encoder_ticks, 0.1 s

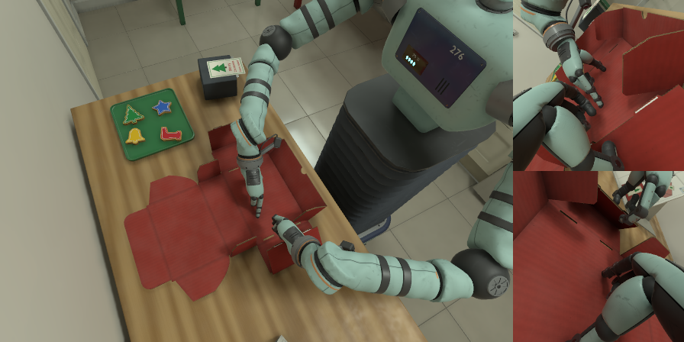R joints 57 26 -59 76 86 -60 -5, 504 5 10, 0 -1 -100, 34 94 -1, 62, tips 13 -11 102, 13 91 103, 5 36 62. L joints 40 39 -32 84 108 -80 -31, 496 143 48, 2 -12 -99, -17 98 -12, 25, tips 14 -14 90, 13 -66 91, 5 -36 62. Torso joints 295. Base. Camera 680 285 759, -25 -41 -87, -89 44 5
2692,2348,1380,2913,3031,1362,1995,62,13,-11,102,13,91,103,5,36,62,2505,2497,1681,3007,3280,1139,1698,25,14,-14,90,13,-66,91,5,-36,62,295,0,0,2048

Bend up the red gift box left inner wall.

2680,2341,1382,2898,3029,1378,1970,47,12,-6,103,14,93,101,5,36,62,2501,2475,1675,2988,3261,1154,1683,27,14,-12,91,13,-65,91,5,-36,62,294,0,0,2048
